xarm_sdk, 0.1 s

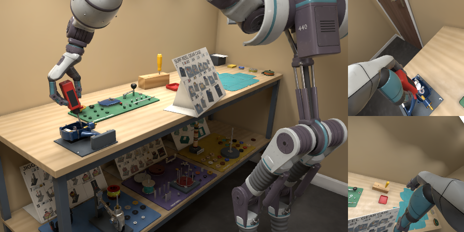R 597 68 567, 0 0 -100, 100 0 0, 119, tips 21 -14 152, 30 130 154, 6 130 155. L 296 817 184, 1 -27 -96, 17 -95 27, 36, tips 22 -29 153, 29 -85 154, 5 -86 154. Base. Camera -923 989 584, 83 -42 -37, -44 -90 3
right.set_servo_cartesian([597.2, 67.9, 566.9, 179.9, 0.0, 89.9])
right.set_gripper_position(850)
right.move_thumb(21.3, -13.6, 151.9)
right.move_index(29.9, 129.6, 153.6)
right.move_middle(5.8, 130.2, 154.5)
left.set_servo_cartesian([295.6, 817.0, 183.8, 164.6, 2.2, 9.6])
left.set_gripper_position(255)
left.move_thumb(22.0, -29.0, 153.1)
left.move_index(29.4, -84.6, 154.3)
left.move_middle(5.4, -85.5, 153.9)
base.move(0.0, 0.0, 0.0)

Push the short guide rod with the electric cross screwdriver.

right.set_servo_cartesian([597.2, 67.6, 566.7, 179.9, 0.0, 89.9])
right.move_thumb(21.2, -13.5, 151.9)
left.set_servo_cartesian([294.3, 816.8, 184.8, 164.6, 2.1, 9.6])
left.set_gripper_position(150)
left.move_thumb(25.9, -63.0, 142.1)
left.move_index(29.1, -62.0, 147.3)
left.move_middle(5.6, -73.6, 149.7)
